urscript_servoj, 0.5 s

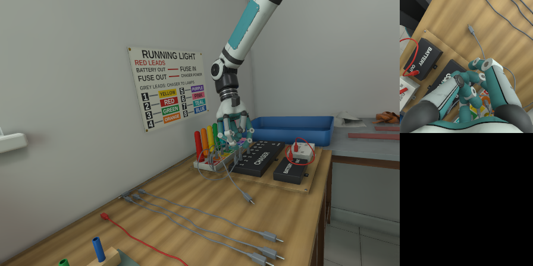R joints 10 40 94 14 64 -1, 563 -32 120, -25 27 -93, 91 -26 -32, 22, tips 0 30 95, 19 -6 147, 10 -6 122, 5 -15 112, -19 -6 146. Torso joints 659. Base. Camera 308 489 319, 59 -77 -24, -80 -58 -13
servoj([0.1767, 0.7036, 1.6444, 0.2518, 1.1147, -0.0140])
rq_move(220)
set_thumb([0.000, 0.030, 0.095])
set_index([0.019, -0.006, 0.147])
set_middle([0.010, -0.006, 0.122])
set_ring([0.005, -0.015, 0.112])
set_little([-0.019, -0.006, 0.146])
set_torso([0.659])
set_base([0.000, 0.000, 0.0000])

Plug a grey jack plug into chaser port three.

servoj([-0.0020, 0.8537, 1.6177, 0.2352, 1.1485, 0.2903])
rq_move(217)
set_thumb([0.000, 0.028, 0.100])
set_middle([0.006, -0.009, 0.116])
set_ring([0.012, -0.017, 0.100])
